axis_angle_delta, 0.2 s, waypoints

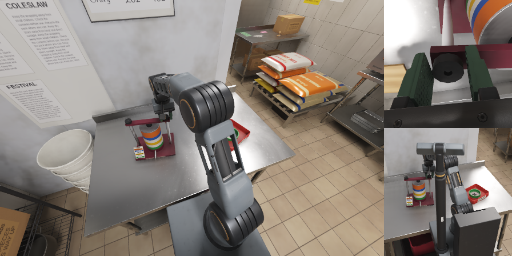R 552 107 248, 0 1 -100, 1 100 1, 39. Base. Head -18 48. Camera 14 142 747, 63 -21 -75, -31 -95 0

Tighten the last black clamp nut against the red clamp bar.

position: 0.0 0.0 0.0; rotation: -0.01 0.00 -1.00 0.5; gripper: 0.0
base: 0.0 0.0 0.0
